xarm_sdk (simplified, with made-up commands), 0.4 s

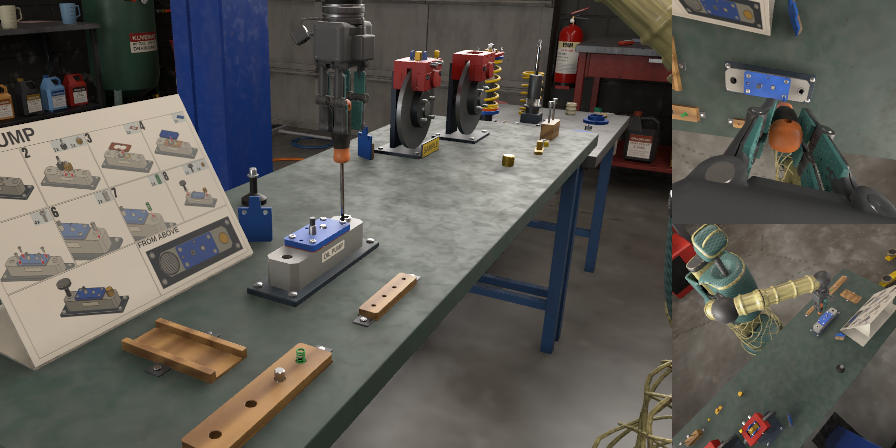R 700 147 243, 0 1 -100, -28 -96 -1, 31. Camera 326 1094 453, 35 -87 -36, -93 -38 0
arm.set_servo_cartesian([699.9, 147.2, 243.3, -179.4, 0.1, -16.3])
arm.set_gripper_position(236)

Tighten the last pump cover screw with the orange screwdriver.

arm.set_servo_cartesian([700.1, 146.0, 244.6, -179.4, -0.4, -59.3])
arm.set_gripper_position(174)
